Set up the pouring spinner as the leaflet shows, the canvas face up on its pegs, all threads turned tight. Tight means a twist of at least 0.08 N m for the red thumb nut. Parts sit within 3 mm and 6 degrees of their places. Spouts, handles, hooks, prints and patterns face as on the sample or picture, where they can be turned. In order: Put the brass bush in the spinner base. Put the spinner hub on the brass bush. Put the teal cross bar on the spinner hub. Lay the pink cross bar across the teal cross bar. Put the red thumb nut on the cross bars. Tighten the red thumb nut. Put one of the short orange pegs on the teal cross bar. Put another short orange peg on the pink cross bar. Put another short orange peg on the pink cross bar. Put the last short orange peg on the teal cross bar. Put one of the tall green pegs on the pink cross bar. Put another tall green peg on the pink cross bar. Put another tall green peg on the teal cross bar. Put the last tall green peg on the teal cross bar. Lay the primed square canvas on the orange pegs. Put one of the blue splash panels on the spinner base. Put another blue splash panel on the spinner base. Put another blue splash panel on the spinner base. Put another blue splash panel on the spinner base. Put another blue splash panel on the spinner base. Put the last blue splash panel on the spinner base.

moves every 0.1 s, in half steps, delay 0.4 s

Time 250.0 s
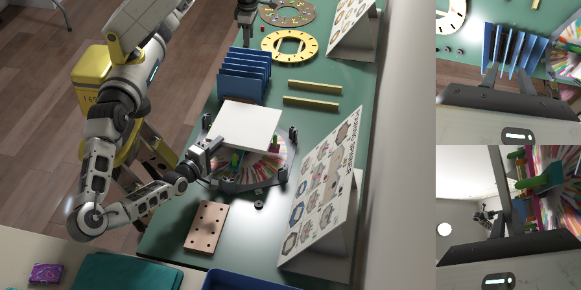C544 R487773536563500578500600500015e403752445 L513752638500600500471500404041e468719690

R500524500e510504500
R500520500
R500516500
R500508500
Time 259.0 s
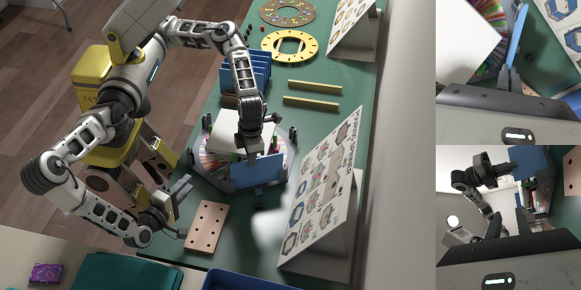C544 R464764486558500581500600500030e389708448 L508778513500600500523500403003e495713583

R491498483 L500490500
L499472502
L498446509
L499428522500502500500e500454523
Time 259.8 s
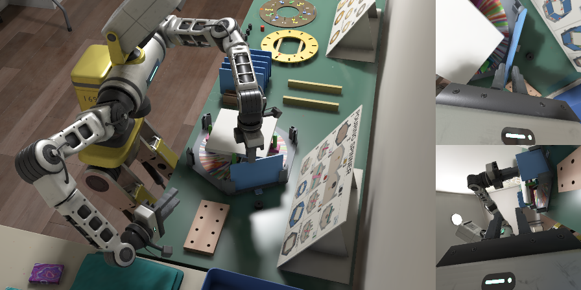C544 R457757470558500581500600500030e387702450 L508770514500600500523500403016e495711584

L493480608502514501500
L495486609502514501500e510482608
L493490611502516501500e502486610
L493494611502516501500e498496612
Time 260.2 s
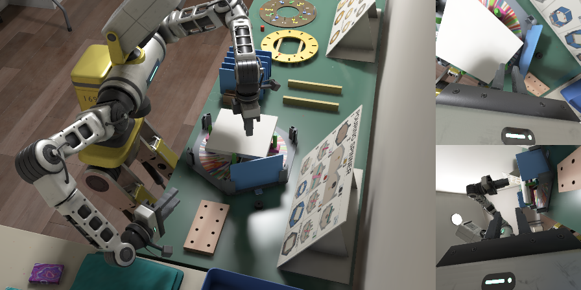C544 R457757470558499581501600500030e387702450 L507759531501600500515500401016e499700600

L495500612502516501500e493506611
L495502612500514500500e485510612
L493506611500514500500e477516609
L493508611502516501500e471522607
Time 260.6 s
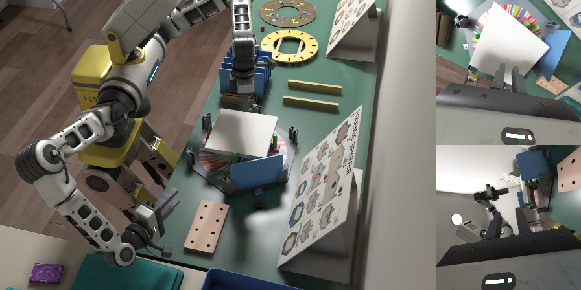C544 R457757470558499581501600500030e387702450 L505756554501600500504500400016e501696623

Re494502501 L495510612502516501500e463528605
L493512611502514501500
L492516610502514501500
L495518609502514501500
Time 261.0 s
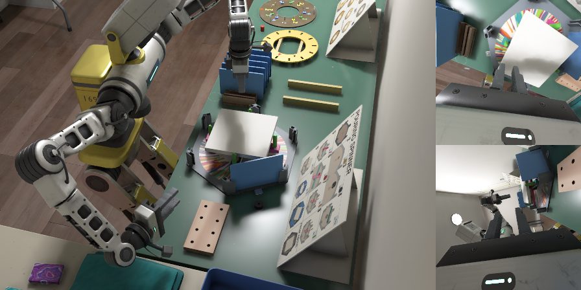C544 R457757470558499581501600500030e387702450 L504756578501600499493499400016e498698647

L496524608503514500500
L495530602503514500500
L494534586502512501500
L496534565500508500500
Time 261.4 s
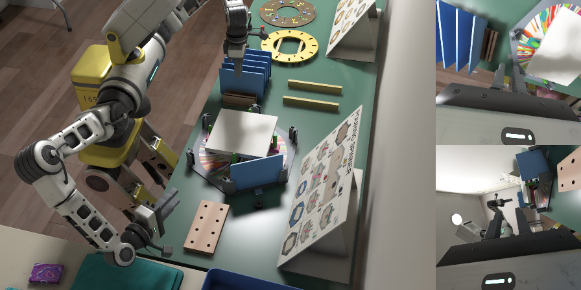C544 R457757470558499581500600500030e386702450 L503759601500600499482499402016e488705670

L498530539500506500500
L498526519
L500516507
L500508503
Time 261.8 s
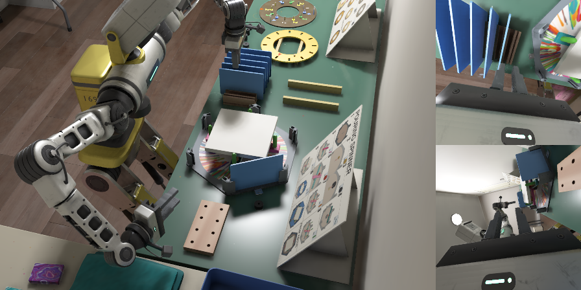C544 R457757470558499581501600500030e386702450 L501765621500600500473500404016e474717686

hold
hold
hold
L501508498
